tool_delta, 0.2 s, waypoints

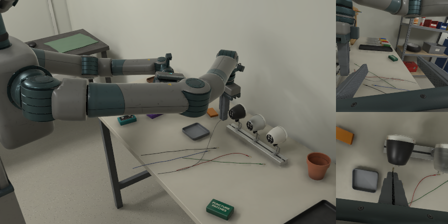R 172 803 1310, -4 100 7, 52 8 -85, 2. L 0 712 1328, 29 14 -94, -90 -30 -33, 128. Camera 912, -4 50 86, 100 7 0

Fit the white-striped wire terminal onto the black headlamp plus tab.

R504500501500500500498 L500499500
